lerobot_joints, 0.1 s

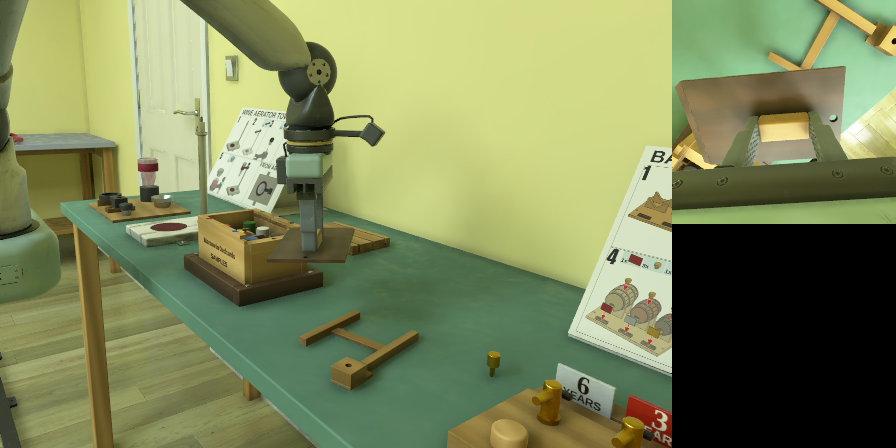R joints 82 41 52 106 139 -51 -147, 412 -350 129, 5 -2 -100, -69 -72 -2, 49. Torso joints 520. Camera -11 -947 332, 60 77 -24, 79 -61 3
{"j1.pos": 82.3, "j2.pos": 41.0, "j3.pos": 52.3, "j4.pos": 105.8, "j5.pos": 139.3, "j6.pos": -50.7, "j7.pos": -147.4, "grip.pos": 45, "t1.pos": 520.1}

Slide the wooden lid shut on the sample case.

{"j1.pos": 85.5, "j2.pos": 43.3, "j3.pos": 58.5, "j4.pos": 105.0, "j5.pos": 136.0, "j6.pos": -55.2, "j7.pos": -153.3, "grip.pos": 36, "t1.pos": 520.3}
